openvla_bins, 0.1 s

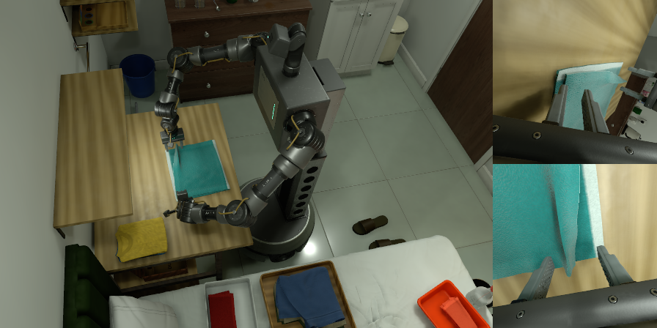R -370 -85 2017, -5 57 82, -95 21 -21, 64. L -309 154 1865, -26 -25 93, -11 -95 -28, 22. Base. Camera 2429, 5 -56 -82

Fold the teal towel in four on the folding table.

128 127 127 128 128 128 152 130 132 122 128 128 128 51 128 128 128
